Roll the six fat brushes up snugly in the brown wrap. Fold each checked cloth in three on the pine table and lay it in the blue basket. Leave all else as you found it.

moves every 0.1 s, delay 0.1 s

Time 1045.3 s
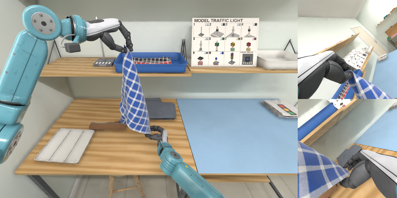C534 R505633372423522560564519574035t515522624i521571625m504572625e569613267 L487531368549577540440563452000t515457623i521446625m504446624e418561301 E500534

Rt500507499i500495499m500499500
Rt500503500i500497500m500496500
Rm500496500
Rm500496501
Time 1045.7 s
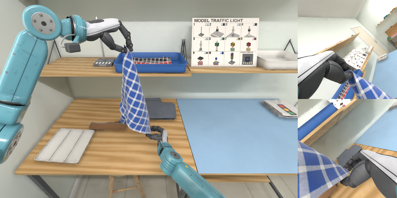C534 R505633372423522560564519574028t515526624i521568625m504570625e569613267 L487531368549577540440563452000t515457623i521446625m504446624e418561301 E500534

Rt500503500i500499500m500501500
Rt500508498i500495499m500499499
Rt501512497i500492498m500497498
hold
Rm500498500
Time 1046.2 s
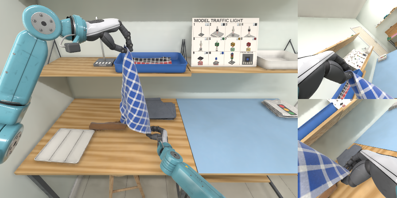C534 R505633372423522560564519574015t516535622i521562624m504567624e569613267 L487531368549577540440563452000t515457623i521446625m504446624e418561301 E500534

Rt500503500i500498500m500498501
hold
Rt500502500i500498500m500498500
Rt500503500i500497500m500498500
Rm500497500
Rt500503500i500498500
Rt500503499i500497499m500497499
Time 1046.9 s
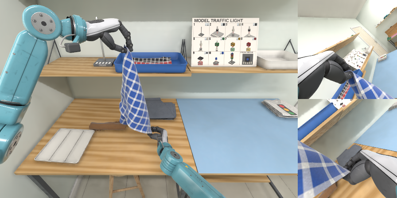C534 R505633372423522560564519574003t517541622i521557624m504562625e569613267 L487531368549577540440563452000t515457623i521446625m504446624e418561301 E500534

hold
Rt500503499m500498499
hold
Rm500499500
hold
